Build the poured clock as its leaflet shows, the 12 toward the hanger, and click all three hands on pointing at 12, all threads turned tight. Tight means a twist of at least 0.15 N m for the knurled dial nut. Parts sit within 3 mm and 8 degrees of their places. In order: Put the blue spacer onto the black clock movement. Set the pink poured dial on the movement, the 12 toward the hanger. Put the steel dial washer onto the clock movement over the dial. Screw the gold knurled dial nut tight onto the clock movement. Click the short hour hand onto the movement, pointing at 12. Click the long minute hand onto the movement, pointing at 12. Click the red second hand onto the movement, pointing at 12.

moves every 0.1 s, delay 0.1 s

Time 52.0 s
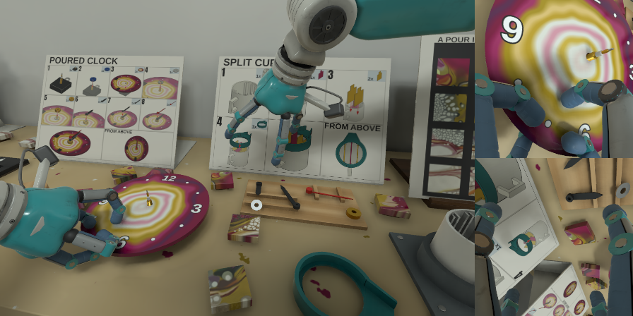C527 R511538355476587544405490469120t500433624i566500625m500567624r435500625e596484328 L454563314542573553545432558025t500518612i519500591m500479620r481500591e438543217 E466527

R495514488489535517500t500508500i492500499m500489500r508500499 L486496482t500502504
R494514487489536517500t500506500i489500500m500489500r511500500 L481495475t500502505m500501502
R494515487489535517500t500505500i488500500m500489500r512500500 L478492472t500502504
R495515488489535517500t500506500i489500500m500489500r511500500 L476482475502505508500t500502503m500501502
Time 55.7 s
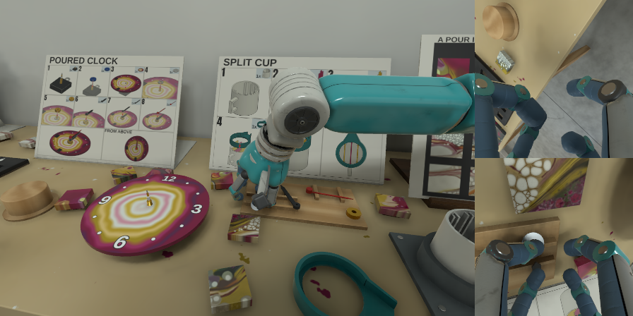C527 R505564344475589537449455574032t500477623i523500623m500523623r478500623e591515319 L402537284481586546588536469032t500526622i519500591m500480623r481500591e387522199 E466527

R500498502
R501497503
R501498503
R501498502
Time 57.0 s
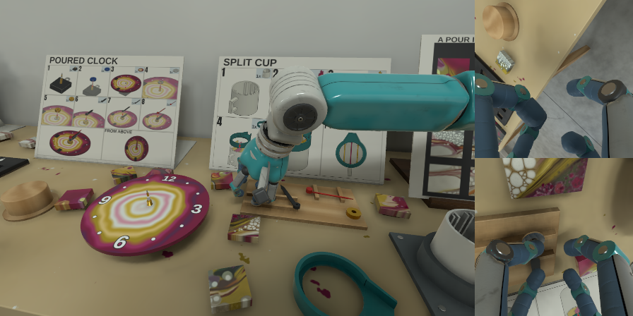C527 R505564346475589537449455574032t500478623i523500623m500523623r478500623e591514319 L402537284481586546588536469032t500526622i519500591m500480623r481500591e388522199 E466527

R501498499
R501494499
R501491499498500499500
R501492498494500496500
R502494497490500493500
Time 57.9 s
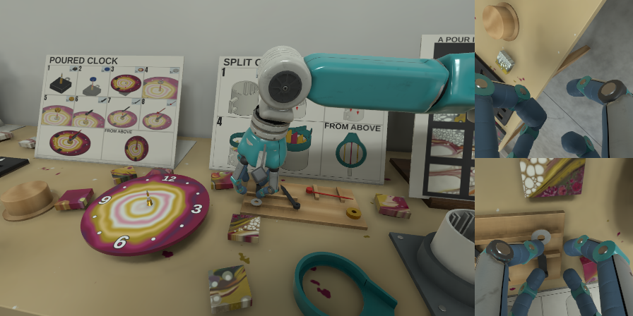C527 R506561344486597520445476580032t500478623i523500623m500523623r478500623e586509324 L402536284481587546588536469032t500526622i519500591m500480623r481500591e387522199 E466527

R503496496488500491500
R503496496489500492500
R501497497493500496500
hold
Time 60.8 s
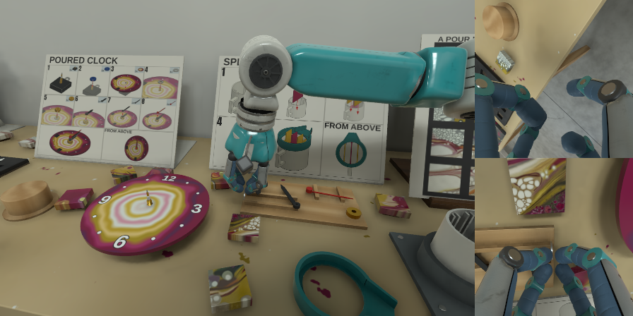C527 R500557340486598516445479581009t500488622i511500622m500512622r489500622e580510325 L402536284481587546588536469032t500526622i519500591m500480623r481500591e387522200 E466527

R454481485506499509500t500502499i496500499m500496499r503500499
R469487490t500498502i504500502m500503502r497500502
R490495497500500501500t500501500i498500499m500498500r502500500
Rt500498501i502500501m500502501r497500501
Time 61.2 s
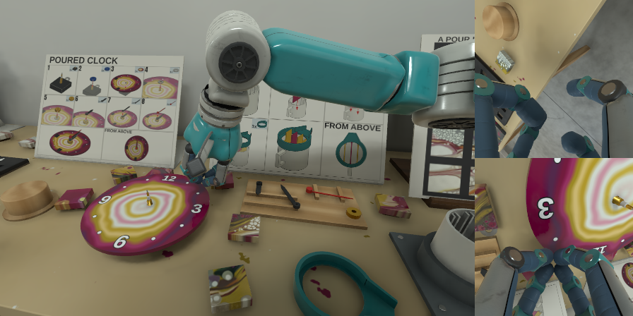C527 R484550335473592527448462576006t500490622i509500622m500509622r491500621e571512326 L403536284481587546588536469032t500526622i519500591m500480623r481500591e388522200 E466527

Rt500501500i498500500m500499500r501500500
Rt500504498i494500497m500494497r506500497
Rt500505498i493500496
Rt500499501i502500501m500500501r498500501
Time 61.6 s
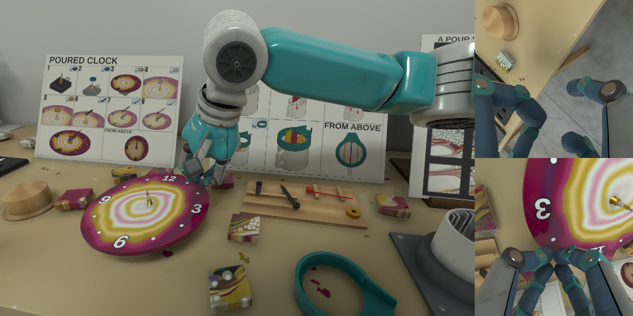C527 R484550335473592527448462577005t500490622i508500622m500509622r491500622e570512326 L402536284481586546588536469032t500526622i519500591m500480623r481500591e388522200 E466527

Rt500480507i523500508m500520507r471500508
Rt500457507i558500505m500543507r437500503
Rt500445501i581500488m500553502r424500490
Rt500460497i562500484m500542498
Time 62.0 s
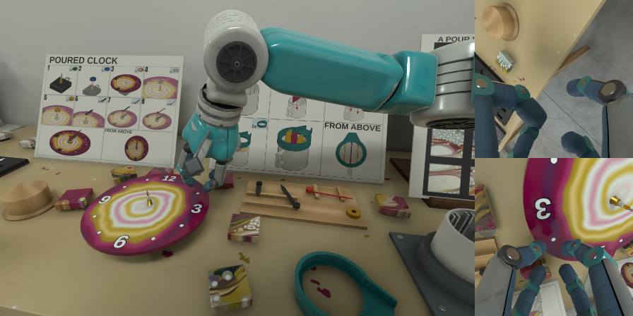C527 R484550335473592527448462577038t500472628i528500629m500524628r468500629e570512325 L402536284481586546588536469032t500526622i519500591m500480623r481500591e387522200 E466527

Rt500475494i533500485m500530494
Rt500488495i512500491
Rt500493497i508500494m500509497r490500492
Rt500499499i511500491m500502498r492500493
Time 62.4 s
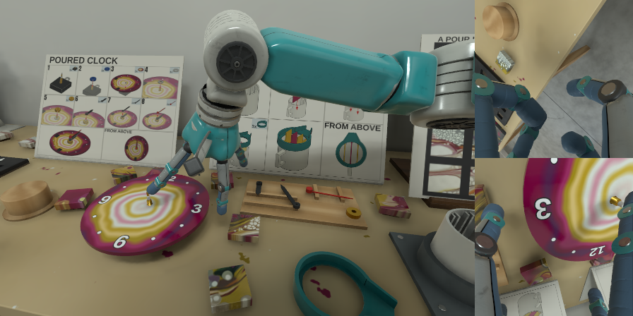C527 R484550335473592527448462577126t500429624i585500617m500569625r412500615e570512325 L402536284481587546588536469032t500526622i519500591m500480623r481500591e387522200 E466527

R504499498497499497500t500511500m500492499
R510501497494497492500t500513500m500489499
R514502497492496489500t500512500m500489500r498500499
R515502496491496489500t500508500m500489500
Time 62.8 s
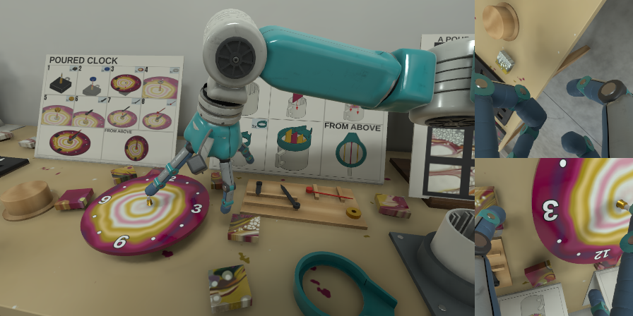C527 R486551334478595522444469577114t500436624i593500612m500564623r405500609e570511326 L402536284481586546588536469032t500526622i519500591m500480623r481500591e387522200 E466527

R515502496491497489500t500506500m500488500
R515502496490497489500t500505500m500489500
R514502496490496489500t500505500m500496500
R514502496490496490500t500506500m500496500
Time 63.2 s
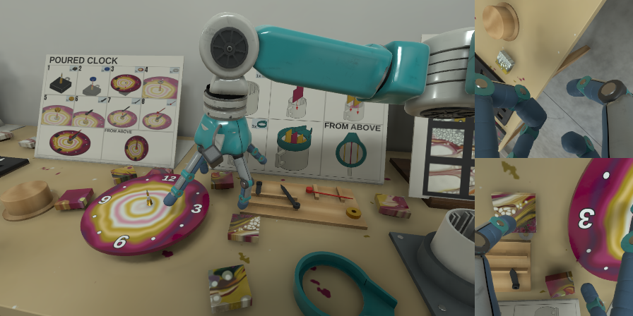C527 R493553333493599508437490577092t500445623i593500611m500551623r403500608e569509327 L402536284481586546588536469032t500526622i519500591m500480623r481500591e387522200 E466527

R514503495490496490500t500501500m500498500e496493504
R514503495490496490500t500499500i502500499m500491500r502500502e496488506
R514502496490496490500t500501500i503500497m500498500r501500500e496486506
R514502496490496490500t500504500e495486506
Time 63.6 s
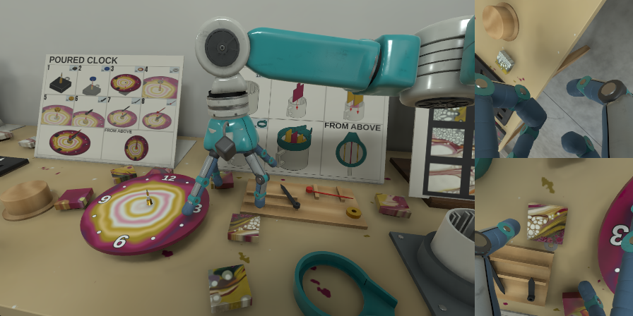C527 R499554330509599492432512572084t500449624i594500611m500547623r404500608e567506329 L402536284481587546588536469032t500526622i519500591m500480623r481500591e387522200 E466527

R514503496490496490500t500501500i502500498m500501500e495486506
R515503496490497490500t500503500i499500501m500495500r499500499e494489505
R513505497491497492500i501500500m500501500r497500497e495492503
R510509497492498494500m500502500e494494502
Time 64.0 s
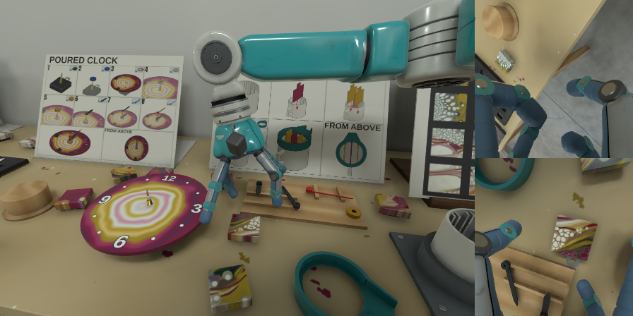C527 R506556329525594478432533565080t500451624i596500609m500545623r407500612e565500332 L402536284481587546588536469032t500526622i519500591m500480623r481500591e387522200 E466527

R506508498495499496500e495496501
hold
hold
hold
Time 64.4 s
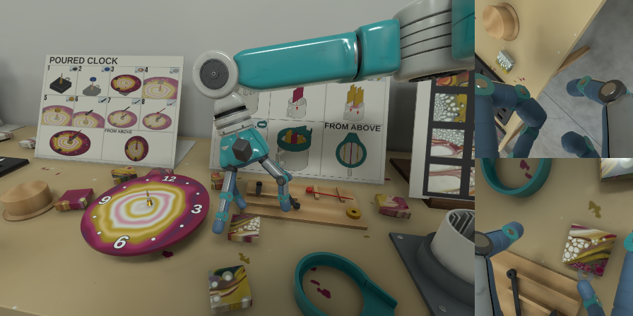C527 R509559328532590472433543560079t500453624i595500610m500546623r408500612e563498332 L402537284481586546588536469032t500526622i519500591m500480623r481500591e388522199 E466527

R501504499
R501510499i502500498
R500511499
R500509499
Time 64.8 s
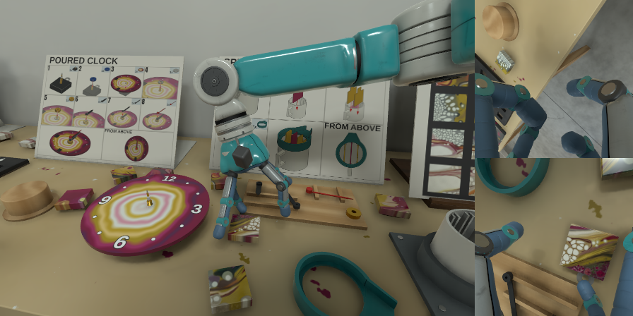C527 R509563328532590472433543561080t500453624i595500610m500546623r408500612e563500332 L402537284481587546588536469032t500526622i519500591m500480623r481500591e388522199 E466527

R500507499
R500504499
R501502499
R501502499
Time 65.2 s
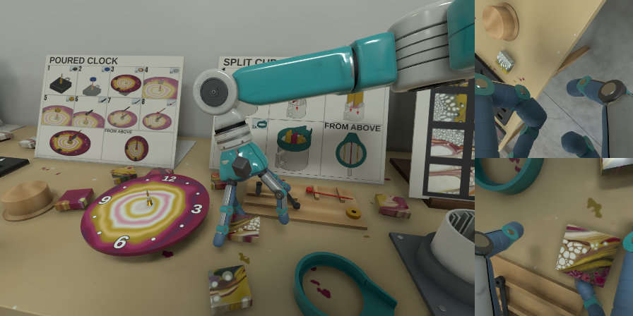C527 R509566328532591472433543561080t500453624i595500610m500546623r408500612e562501331 L402537284481587546588536469032t500526622i519500591m500480623r481500591e388522199 E466527

hold
hold
Rm500503500
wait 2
R505500499m500504501
R509499498
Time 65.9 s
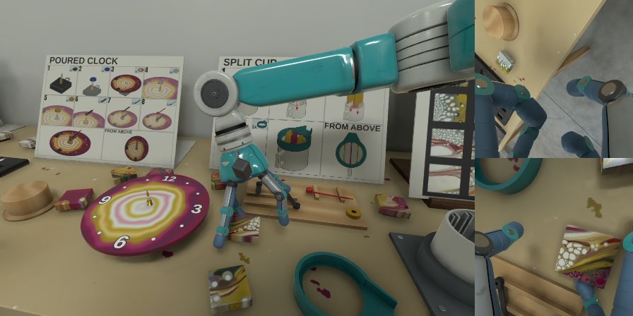C527 R509566328531591472432542561078t500453624i595500610m500545623r408500612e562502331 L402537284481586546588536469032t500526622i519500591m500480623r481500591e388522199 E466527

R511499497m500504501
R511500497m500504500
R512500498
R512500497m500504500
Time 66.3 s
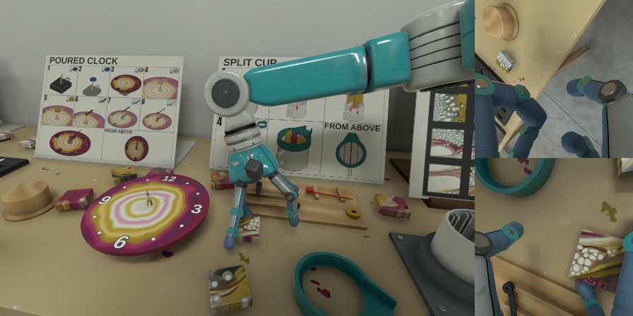C527 R513566327531591472432542561080t500453624i595500610m500546623r408500612e566501331 L402537284481586546588536469032t500526622i519500591m500480623r481500591e388522200 E466527

R512500497
R512500497
R512500497
R513500497
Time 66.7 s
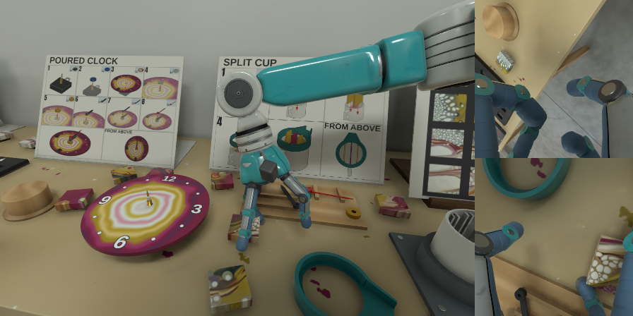C527 R517566326531591472432542561081t500453624i595500610m500548623r408500612e571501331 L402537284481586546588536469032t500526622i519500591m500480623r481500591e388522199 E466527

R512500496
R511500495m500501501
R510500493
R508500490
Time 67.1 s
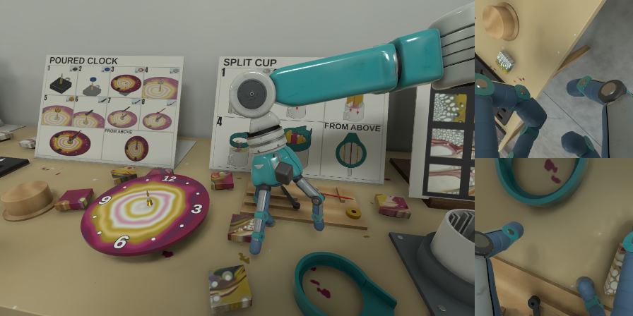C527 R522566324531591472432542561081t500453624i595500610m500548623r408500612e575500331 L402537284481586546588536469032t500526622i519500591m500480623r481500591e388522200 E466527

R504500488
R501500486m500501500
R499500486
R498500486
